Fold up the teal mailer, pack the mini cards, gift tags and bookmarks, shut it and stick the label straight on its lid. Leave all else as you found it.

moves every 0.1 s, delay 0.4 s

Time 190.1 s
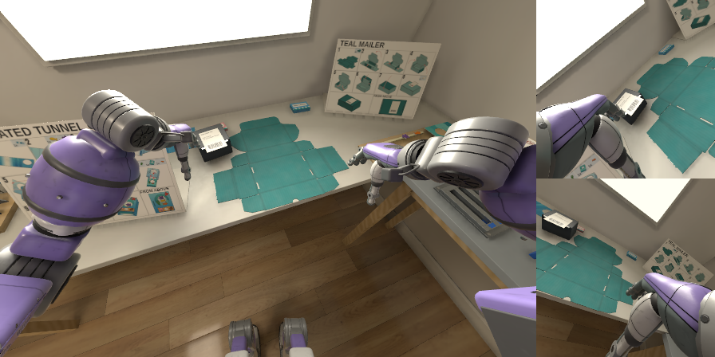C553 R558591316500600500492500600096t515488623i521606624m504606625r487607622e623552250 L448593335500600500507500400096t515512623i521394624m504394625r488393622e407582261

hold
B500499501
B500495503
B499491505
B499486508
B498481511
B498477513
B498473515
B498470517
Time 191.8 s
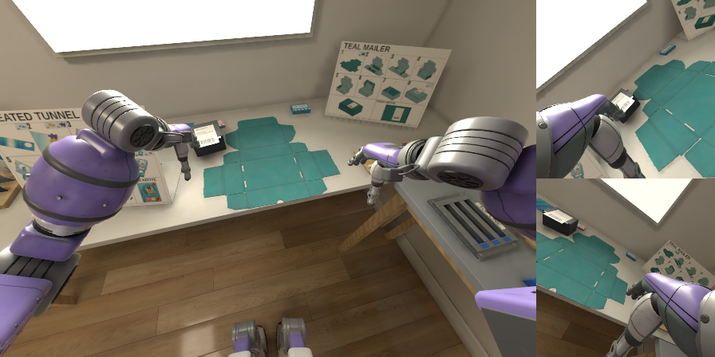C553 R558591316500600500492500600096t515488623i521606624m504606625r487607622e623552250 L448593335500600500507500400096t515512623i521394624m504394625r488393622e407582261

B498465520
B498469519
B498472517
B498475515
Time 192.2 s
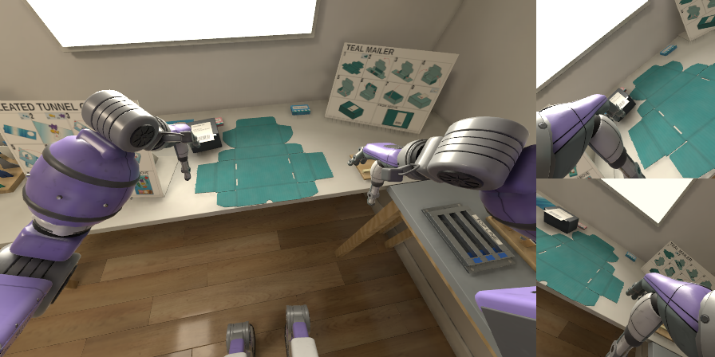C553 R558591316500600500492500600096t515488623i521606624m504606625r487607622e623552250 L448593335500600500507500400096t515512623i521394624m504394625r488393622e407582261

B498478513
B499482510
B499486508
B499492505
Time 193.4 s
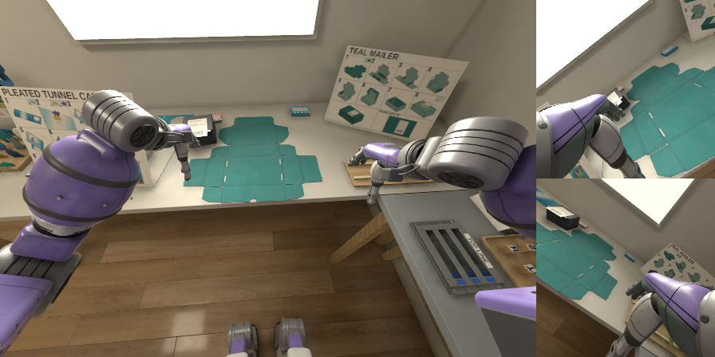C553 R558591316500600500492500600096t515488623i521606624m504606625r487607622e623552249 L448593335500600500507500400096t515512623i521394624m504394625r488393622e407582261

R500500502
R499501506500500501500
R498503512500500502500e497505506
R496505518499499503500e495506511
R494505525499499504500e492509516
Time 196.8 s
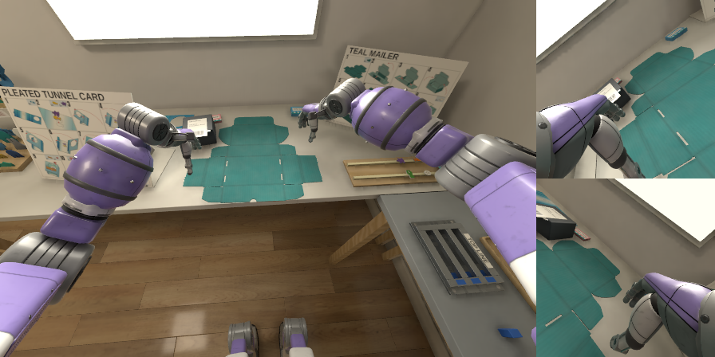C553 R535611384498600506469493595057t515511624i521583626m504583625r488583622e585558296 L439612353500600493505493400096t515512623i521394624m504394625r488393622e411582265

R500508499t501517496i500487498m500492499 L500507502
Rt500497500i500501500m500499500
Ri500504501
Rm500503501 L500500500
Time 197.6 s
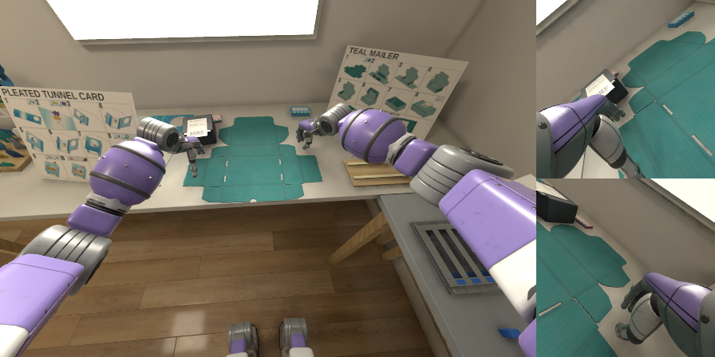C553 R535626386498600507469493595033t516525623i521572625m504573625r488575622e580563296 L436625360500600493505493400096t515512623i521394624m504394625r488393622e416584268

R500506501 L500505500
R500506500 L500505500
R500506500 L499505500
R500506500 L499504500
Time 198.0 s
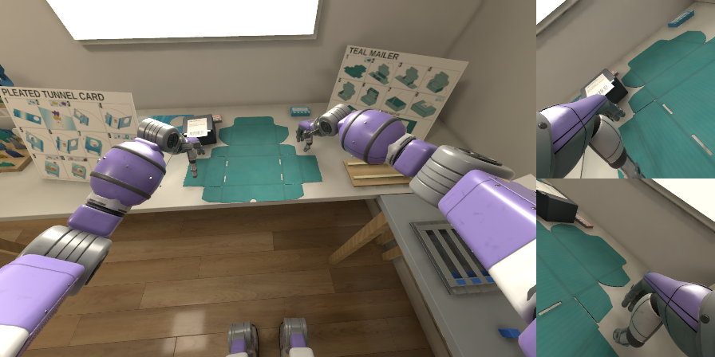C553 R535627386498600507469493595040t515519624i521574626m504574625r488575622e579564296 L436626360500600493505493400096t515512623i521394624m504394625r488393622e416584268

R499505500 L500504500
R500504500 L500504500
R500504500 L500505500
R500500500 L500500500
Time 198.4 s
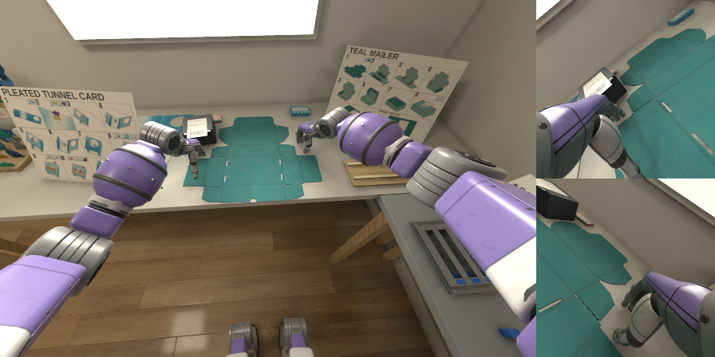C553 R535629387498600507469493595040t515519624i521574626m504574625r488575622e578565296 L436628360500600493505493400096t515512623i521394624m504394625r488393622e416584268

hold
Rt500500501
hold
hold
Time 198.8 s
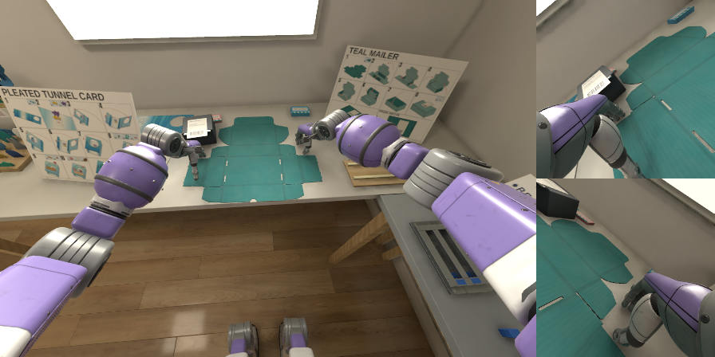C553 R535631387498600507469493595040t515519624i521574626m504574625r488575622e577565297 L436630361500600493505493400096t515512623i521394624m504394625r488393622e417585268

hold
R501501496500501501500 L500501497
R502502492t499500500 L501502492
R504502486 L503502486
R504502482t499498500 L504501482
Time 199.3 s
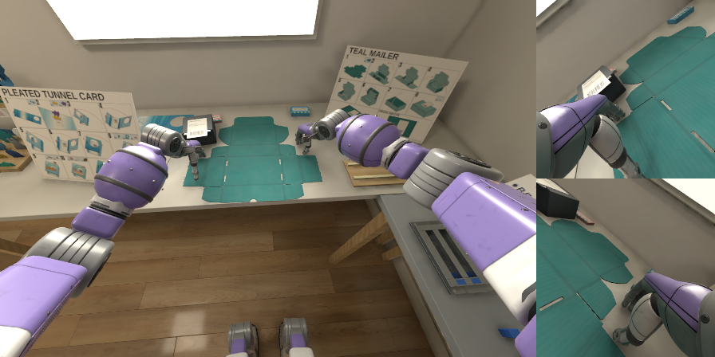C553 R535630387498600507469493595040t515519625i521574626m504574625r488575622e577565296 L436630360500600493505493400096t515512623i521394624m504394625r488393622e417585268

R506502476t500497500 L506501475500499500500
R507502473500499500500 L507500470
R507502470t500496500 L508500468
R507502470499499500500t500496500 L508501468499499500500
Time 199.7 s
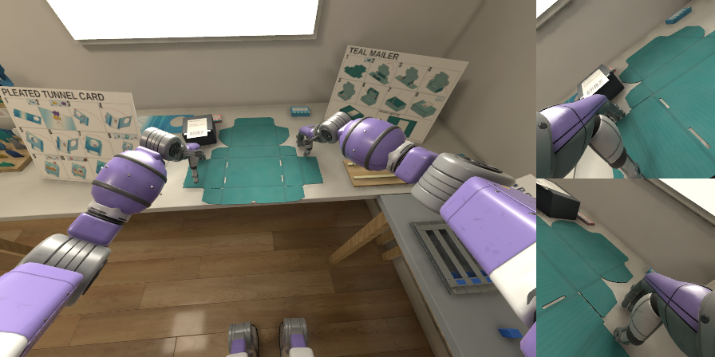C553 R536630383497600507470492595038t515522624i521574626m504574625r488575622e581566294 L437630356500600493505493400096t515512623i521394624m504393625r488393622e416586265

R507501472499499500500t500496500 L508501470m500501500
R506501475 L507500474
R505501480500499500500t501497501 L506500479
R503501486 L503500485500499500500
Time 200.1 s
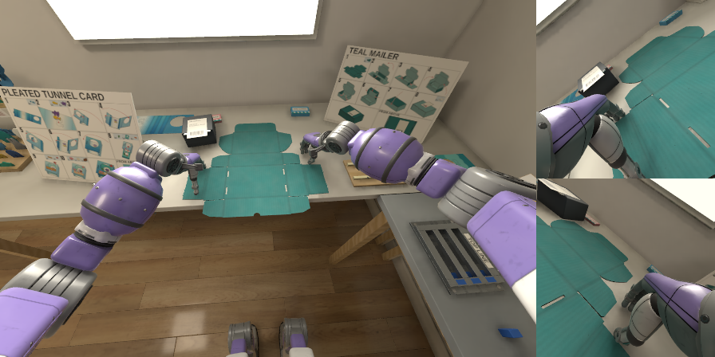C553 R539630372497600507469492595039t515521624i521574626m504574625r488575622e591567288 L440630344500600494506494400096t515512623i521394624m504393625r488393622e412589255

R501499494 L501498494
R500495500 L501494501
R500487505e502491505 L500486505
R500481506t500501500 L500481505
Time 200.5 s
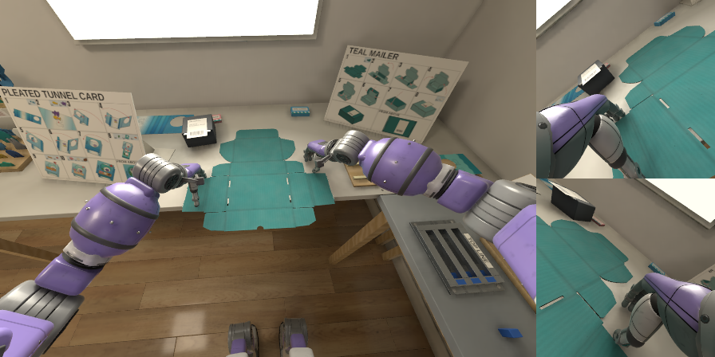C553 R541630362497600507468492594041t515519625i521574626m504574625r488575622e599567281 L443630333500600494508494400096t515512623i521394624m504393625r488393622e409591246

R500486503t500502499 L500486504
hold
L500500500
hold
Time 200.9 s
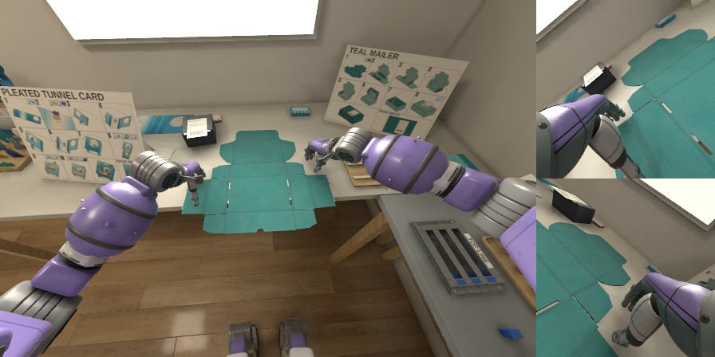C553 R542627363497600507467493594042t515517625i521574626m504574625r488575622e600565281 L443626334500600494508494401096t515512623i521394624m504394625r488393622e409590247

Rt500497500i500503500m500503500r500503500 L501500500
Rt500492500i500509500m500509500r500508500 L509499497501501500500
Rt500488500i500512500m500512500r500512500 L520498494502503500500
Rr500509500 L534498490504505500500
L546497486505506500500
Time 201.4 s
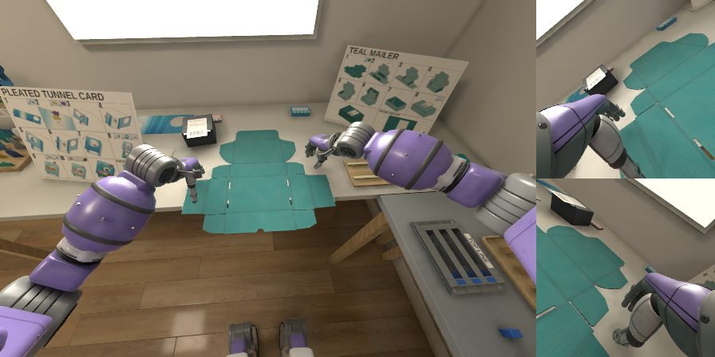C553 R541624363497600507467493594040t515519624i521574626m504574625r488575622e600564282 L443623334500600493508493401096t515512623i521394624m504394625r488393622e408590249

L553496483506507500500e518512498
R500500500500500501500 L553496483506507499500e520511499
R500500502499501504500 L545497486505506499500e519510499
R500499504498502507500 L534499489504504500500e516509499
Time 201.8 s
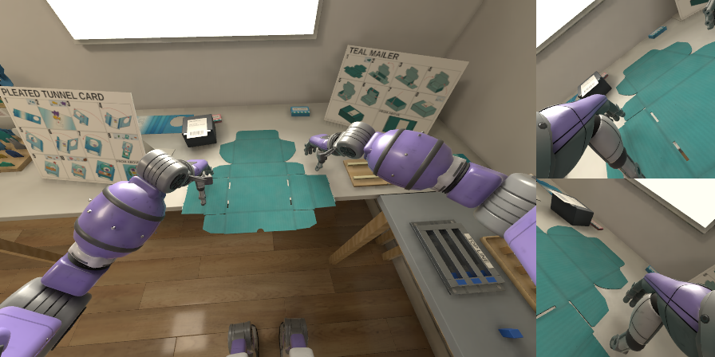C553 R541624363497600507467493594063t515508624i521586626m504586625r488587622e600564282 L453623332500600498503498400096t515512623i521394624m504394625r488393622e411592248

R501498506496503512500 L522501492
R501497508495503516500 L512503494
R501497509495504518500 L507504496
R500498509495504519500 L506504496
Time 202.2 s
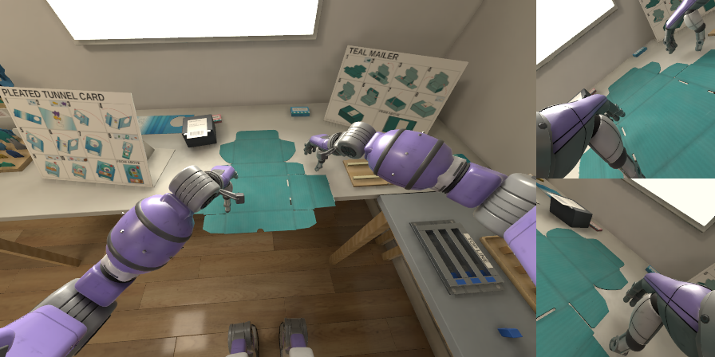C553 R541624364493600506469492595065t515507624i521587626m504587625r488587622e600564282 L474621326501600506494506400096t515512623i521394624m504394625r488393622e419597248

R500498508495504519500 L506503497
R500498508495504518500 L506503496
R500498508495504518500 L506503496
R500499509495504519500 L506504496
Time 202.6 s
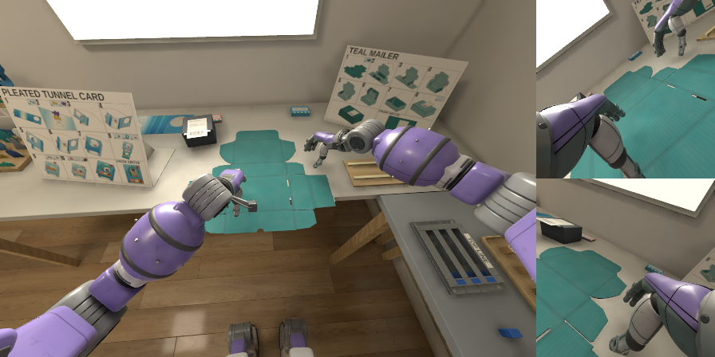C553 R540623367471596500475493597065t515507624i521587626m504587625r488587622e600563282 L479622323500600507493507400096t515512623i521394624m504394625r488393622e423599247

R500499509495505519500 L506504496
R500499508495505519500 L506504496
R500499507495504518500 L506503496
R499499508495504519500 L507503496
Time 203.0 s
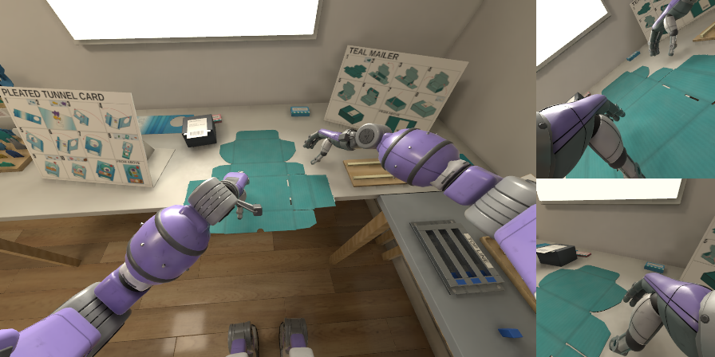C553 R540622370447585495482494598065t515507624i521587626m504587625r488587622e599566282 L481624322500600507493507400096t515512623i521394624m504394625r488393622e425600247

R499499508495504518500 L506503497
R499500508495504518500 L506503497
R499500508495504518500 L506503496
R498500508495504518500 L506503496
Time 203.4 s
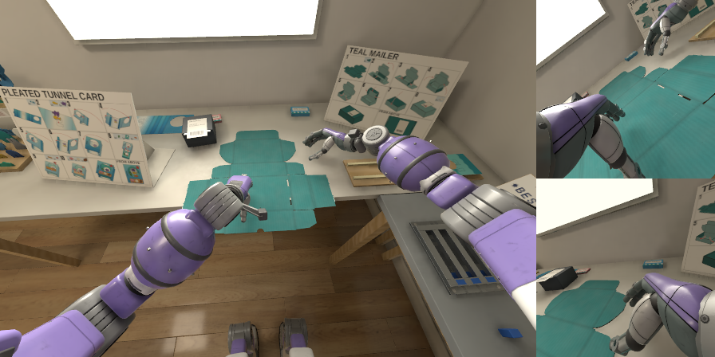C553 R539621373426567493490498599065t515507624i521587626m504587625r488587622e593572282 L484625320500600507493507400096t515512623i521394624m504394625r488393622e426601246

R499499508495504518500 L506503496
R499500508495504517500 L506503496
R499500506496503514500 L505503497
R498500503497502509500 L503502498
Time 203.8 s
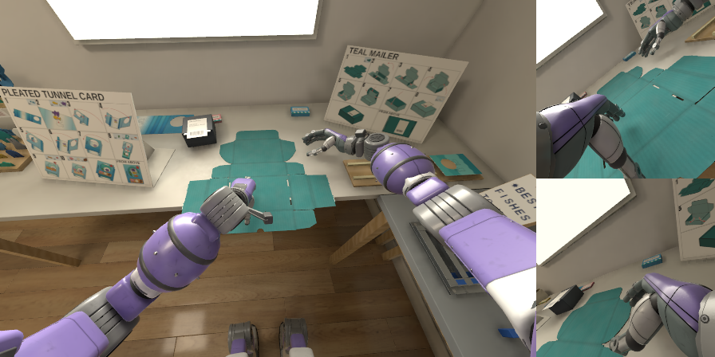C553 R538619377409541494496505600065t515507624i521587626m504587625r488587622e582577286 L487626319500600507493507400096t515512623i521394624m504394625r488393622e429602245

R499500501498501504500
R500501500499501501500
hold
hold
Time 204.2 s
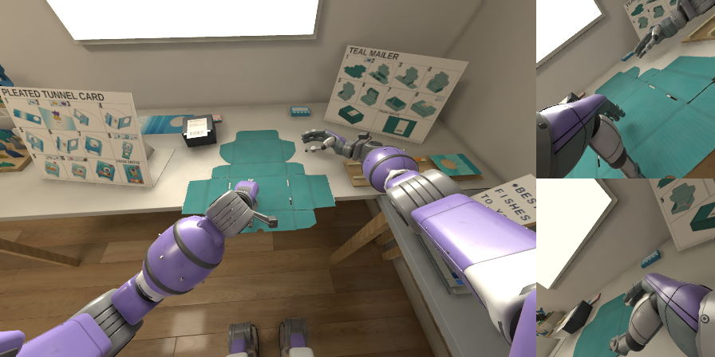C553 R537618380403522496498509600065t515507624i521587626m504587625r488587622e573575292 L489628317500600507493507400096t515512623i521394624m504394625r488393622e430602244

L500504500501500500500
L500507499503500500500
L500507497506500499500
L500506497510500499500
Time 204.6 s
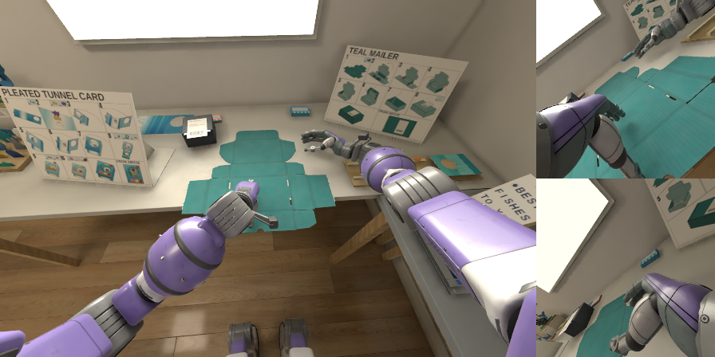C553 R537618380402520497499510599065t515507624i521587626m504587625r488587622e571574293 L489628317500600507493507400096t515512623i521394624m504394625r488393622e430603244

L499505496512500499500
L500505496513500499500
R498500500 L500505496514500499500
R496500500 L500505497514500499500e493499482
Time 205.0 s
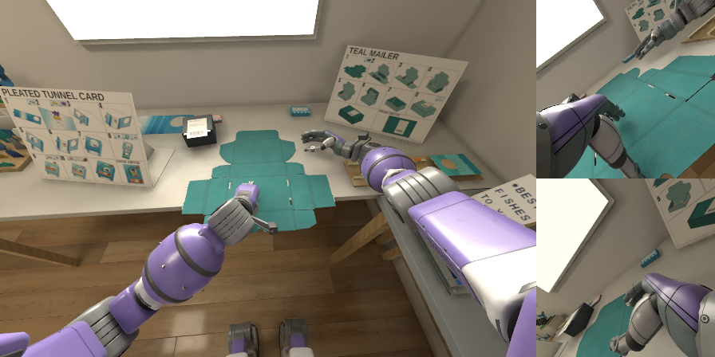C553 R537618380402520497499511599065t515507624i521587626m504587625r488587622e571574293 L489630317501599513493513401096t515512623i521394624m504394625r488393622e429603241

R493501500 L499504497512500499500e494499484
R489500499 L499504498510500499500e496500486
R481500498 L500504499507500499500e499500490
R475500498 Le500500496
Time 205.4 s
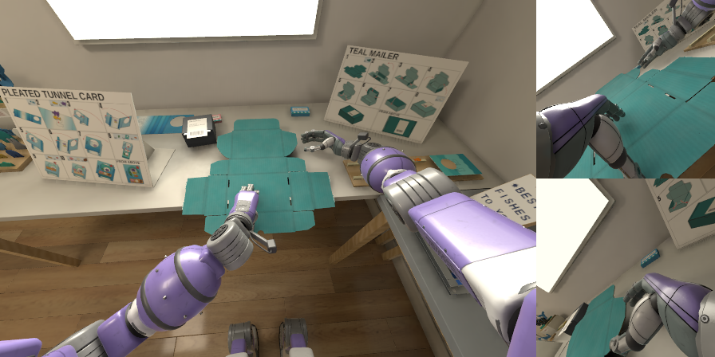C553 R536618380402520497499511599065t515507624i521587626m504587625r488587622e571575293 L489632316502595532493532405096t515512623i521394624m504394625r488393622e427603233

R470500499 L500500500
R471501498 L500500500499500500500
R481500498 L500498502495500501500
R492501497 L500496503491500501500
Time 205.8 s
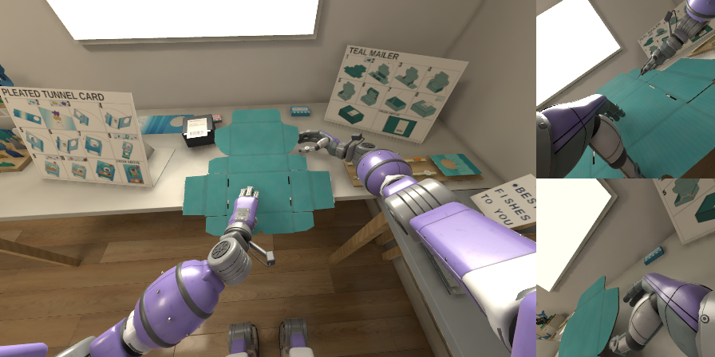C553 R530618379402520497499510599065t515507624i521587626m504587625r488587622e573578290 L489633316503590544494544410096t515512623i521394624m504394625r488393622e425603227

R498502498 L500495503488500501500
R501502497 L501496503487500501500
R501499497 L502498503486500501500
R501497497e508499497 L503500503486500501500
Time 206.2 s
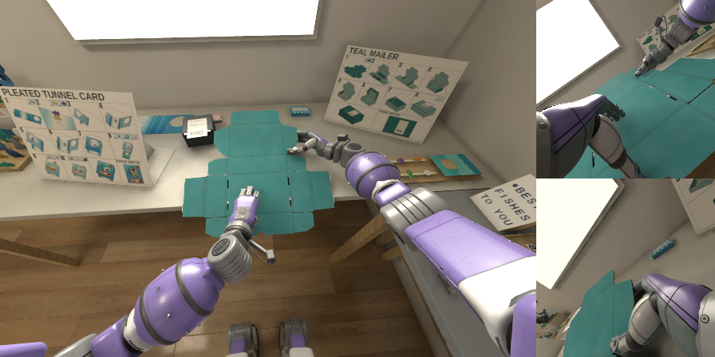C553 R520618378402520497499511599065t515507624i521587626m504587625r488587622e571582287 L489632316503592539494539408096t515512623i521394624m504394625r488393622e425603228

R500496498e508499498 L505501503487500501500
R500495498 L506503503487500501500
R500495497 L506505503486501501500m502500501
R500491496499499499500 L505506502487501501500
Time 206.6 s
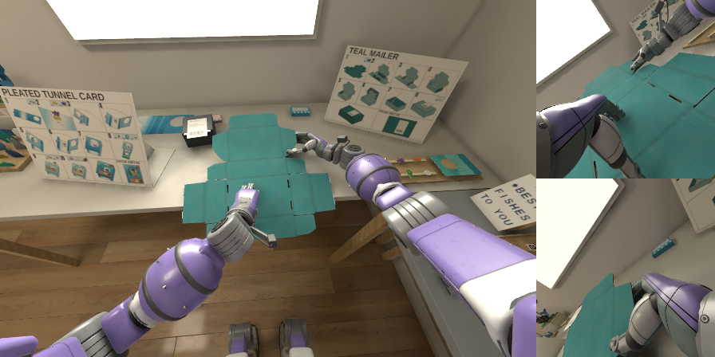C553 R520619377402520497499511599065t515507624i521587626m504587625r488587622e572583285 L489631317502598521493521403096t515512623i521394624m504394625r488393622e427603235

R499482491496498495500 L504507501490501501500
R498472485493498490500 L503508500493501500500m504502502
R496466479492498487500i501499500 L502507499495501500500
R495466474492497486500 L501508498m505503502
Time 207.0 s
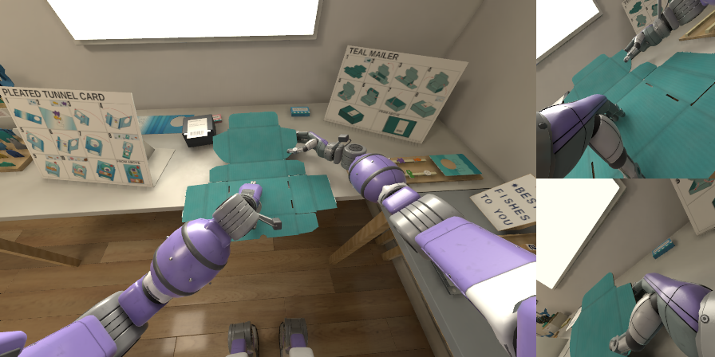C553 R520617376402520497499511599065t515507624i520587625m504587625r488587622e576583284 L491631318500600505493505400096t515512623i521394624m501393624r488393622e432603244

R495469468495496485500i501498500e541448501 Lm506504502
R497473463498495483500i501497500e535450498 Lm506505503
R497478459500495482500
R497483458502495482500i501497500 Lm504506503
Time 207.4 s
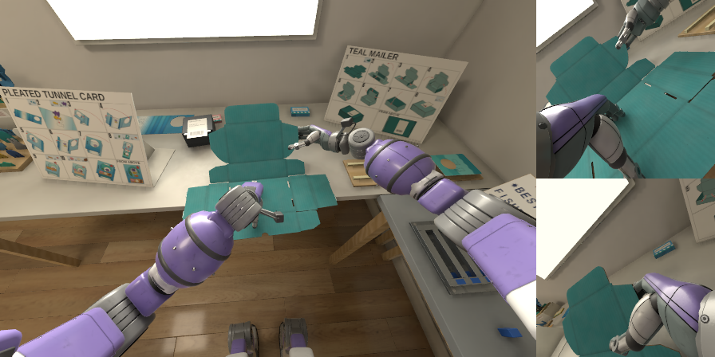C553 R520606369406534492500521598066t515507624i520589625m504587625r488587622e592575281 L492631318500600500494500400096t515512623i521394624m501391624r488393622e434603247

R498489458505495483500
R500494458507496484500 Lm503508502
R501500458509497485500i499501500
R500506460509498486500m500499500r500497500 Lm502508502
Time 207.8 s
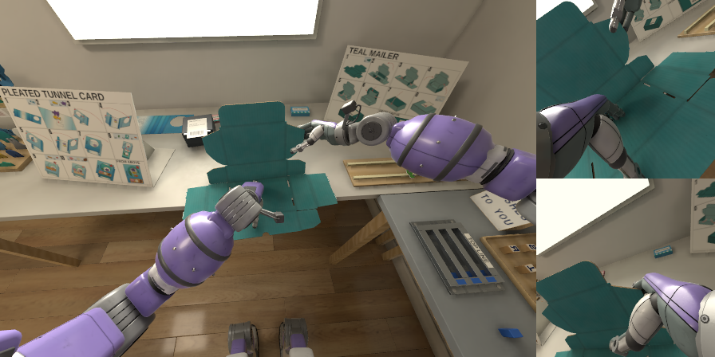C553 R520596353419556487500523597066t515506624i521587625m504588625r487588622e607554280 L492630318500600500493500400096t515512623i521394624m505390625r488393622e434603247

R500510461508498488500 Lm502508502
R500513464507498491500r500496500
R501515467506499494500 Lm501508502
R501516472504500498500r500495500e506503486 Lm501509503
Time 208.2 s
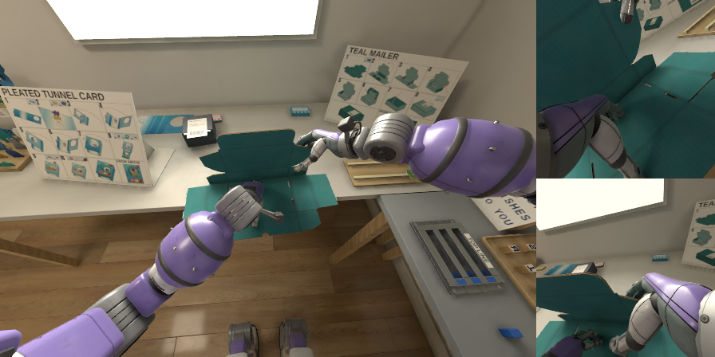C553 R521595335434575491500511599065t515506624i521586625m504587625r487590622e614549273 L492630318500600501493500400096t515512623i521394624m505392625r488393622e434603247

R501513481502500500500
R501509489
R501505498
R503500507m499496500r500495499 Lm500510503
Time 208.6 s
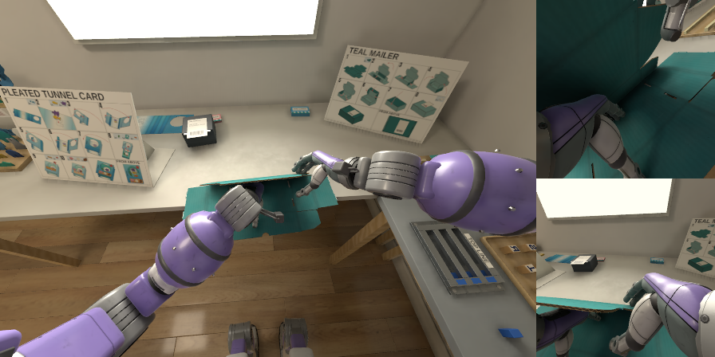C553 R521601321444583499499501600065t515506624i521587625m504587625r487589622e617551267 L492630318500600500493500400096t515512623i521394624m505392625r488393622e434603247

R506493521m499495500
R510486533m499496500 Lm500510502
R515484539500500500500m500499500r500498500 Lm500510502
R520487538501500500500m500501500r500499501 Lm500510502
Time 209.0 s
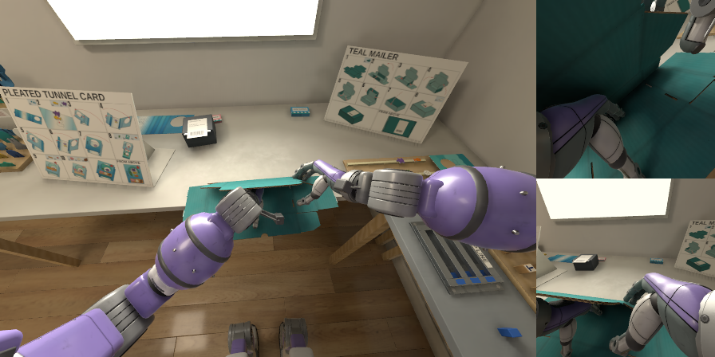C553 R522603318443582501499499600067t515506624i521587625m505590625r488588622e618552264 L492631318500600501493501400096t515512623i521394624m505392625r488393622e434603246

R526492537502500500500r500500501
R529496535502500500500r500501501 Lm499509502
R526498529502500500500r500502500
R521498523r500502500
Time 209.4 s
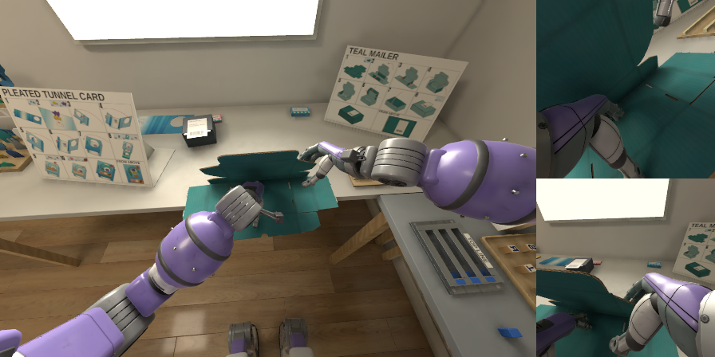C553 R527598331444583500499499600065t515506624i521587625m504585625r488584621e618549266 L492631318500600501492501400096t515512623i521394624m505393625r488393622e434603247

R512499513501501500500r500502500
Lm500510502
hold
hold
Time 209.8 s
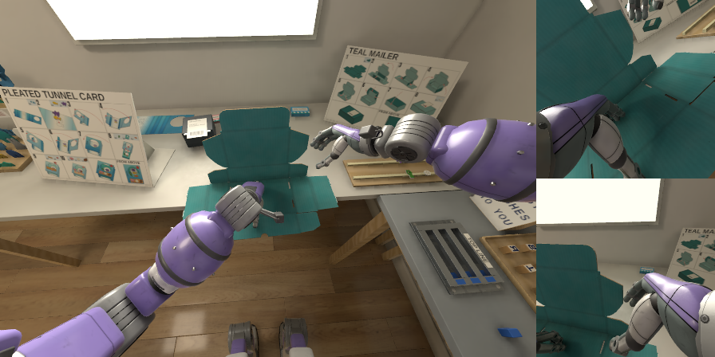C553 R537596344444582502498497600065t515506624i521587625m504587625r488586622e618545267 L492631318500600501492501400096t515512623i521394624m504393625r488393622e434603247

hold
hold
R499502501
hold
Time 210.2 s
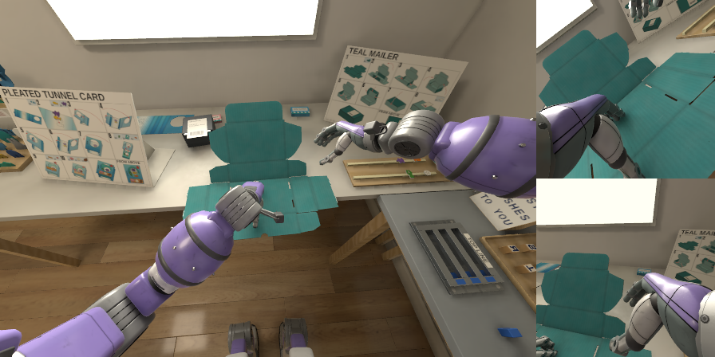C553 R540596346443582503499496600065t515506624i521587625m504587625r488587622e618545267 L492631318500600500492500400096t515512623i521394624m504393625r488393622e434603247

hold
hold
R500500501 L498509498m499510502
R500500503 L498509501 B497500500
R500500507 L498509504 B494500500
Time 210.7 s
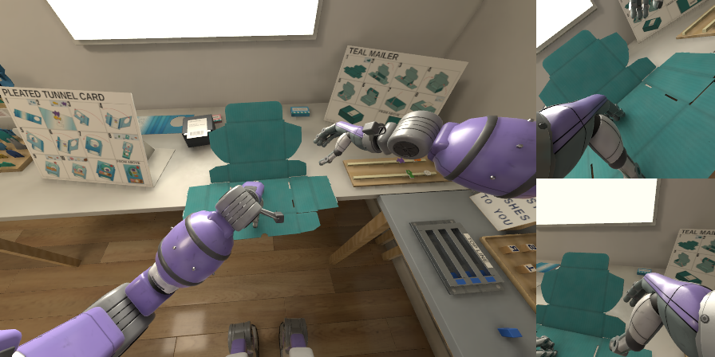C553 R539596346443582503499496600065t515506624i521587625m504587625r488587622e618545267 L492631318500600500492500400096t515512623i521394624m504393625r488393622e434603247

R499500508 L498509506 B491500500
R499500511 L498509508 B489500501
R499500513e495498510 L497509510m499508502 B487499501
R499500515 L497509512 B486499501
R500500515 L497509512e501496512 B485500500
R499500515 L497509512 B485500500
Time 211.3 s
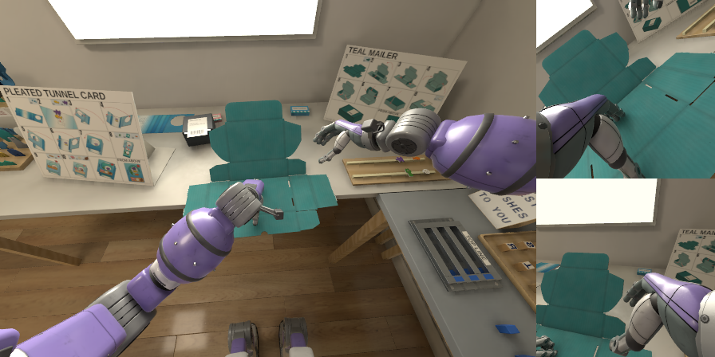C553 R539596348443582502499496600065t515506624i521587625m504587625r488587622e617545268 L492631321500600500492500400096t515512623i521394624m504394625r488393622e435603248

R498500514 L497509512m500509503 B486500500
R500500513 L497509511m500509503 B487500501
R500501512 L497509510 B489500501
R499500510 L497509507 B491499500
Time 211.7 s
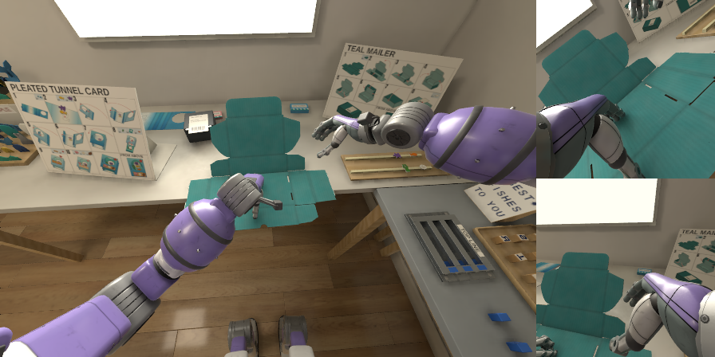C553 R539596354443582502499497600065t515506624i521587625m504587625r488587622e615545273 L492630326500600500492500400096t515512623i521394624m503394625r488393622e435601252

R499501507 L498509504 B494499500
R500501504 B497500500
L499510499m500510502
hold
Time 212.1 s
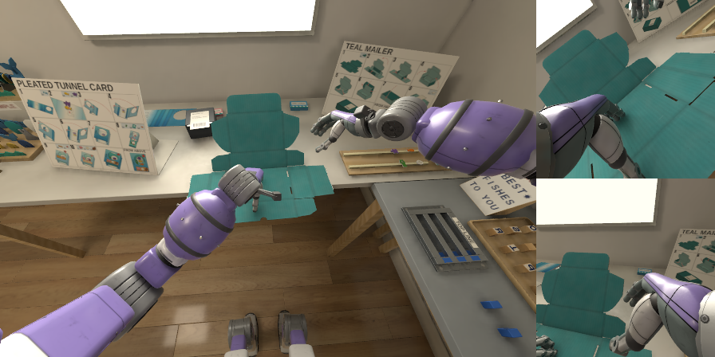C553 R539596359443582502499496600065t515506624i521587625m504587625r488587622e613546276 L492630332500600500492500400096t515512623i521394624m504393626r488393622e436600256

hold
L498509498
Lm500509501
hold
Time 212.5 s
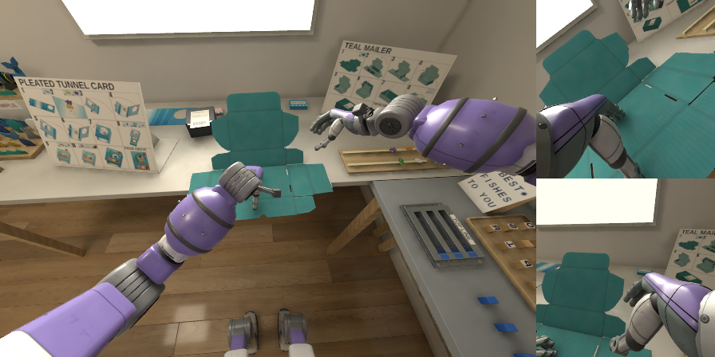C553 R538596361443582503499496600065t515506624i521587625m504587625r488587622e612546277 L491630333500600500492500400096t515512623i521394624m504393626r488393622e437600257

hold
R500500501
hold
Lm499508502
R500501500500499500500 L500500500500500500500t500497501i500503501m500508501r500503500
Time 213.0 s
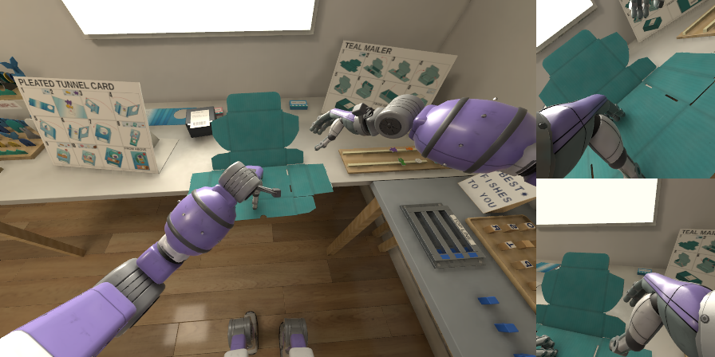C553 R538596361443582503499496600065t515506624i521587625m504587625r488587622e612546277 L491630333500600500492500400096t515512623i521394624m504394625r488393622e437600257

R500501497500496498500 Lt500491501i500509501m500511500r500509500
R500501494500493495500 L500500499499499500500t500489501i500511501m500512500r500512500
R500501490501489492500 L501498497t500488500i500512500m500511499r500512500
R501503486501485490500 L502497496498499500500t500489500i500510500m500505500r500511500
R501503485500483490500 L502497496t500494500i500505500m500504500r500505500
R500503485500483490500 L502497497499499500500i500501500m500501500r500504500
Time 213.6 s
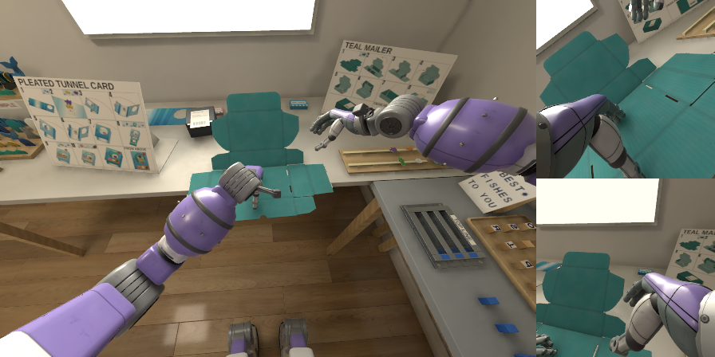C553 R538596360444583501497496600065t515506624i521587625m504587625r488587622e612546277 L491630333500600501492501400094t515509624i521398625m504402626r488397622e437600257

R499503485501484490500 L501498496t500491500i500504500m500504500
R499503485501484489500 L501498496499498500500t500498500i500502500m500501500
R500503485500483489500 L501497496t500493500i500504500m500502500
R500503485500483489500 L502497496499499500500t500503500i500499500m500499500
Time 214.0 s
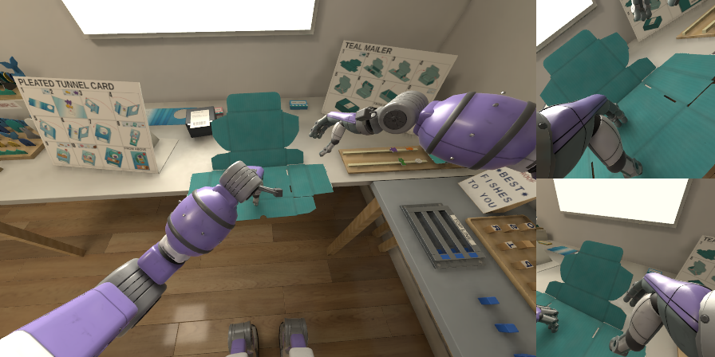C553 R539597355456590493477497597065t515506624i521587625m504587625r488587622e612544277 L492629332500600499493499400069t515495624i521412625m504411625r488411622e438600257

R500504485501483490500 L502497496499499500500i500499500
R498504486501484491500 L501497496500499500500
R491508490502483491500 L498496494503499500500
R484512495503482493500e488501515 L495496492505500500500
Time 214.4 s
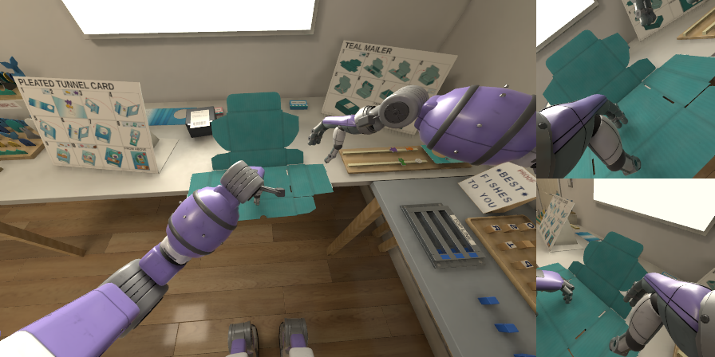C553 R540598348473595485454501589065t515506624i521587625m504587625r488587622e612543278 L493628330500600498495498400061t515490624i521414625m504414625r488412622e438600257

R477516499503482495500 L493494491508500500500
R474518502504482497500 L491494490510500500500
R472520503505482497500 L491494490511500499500
R472521503505482497500 L491494490511500499500
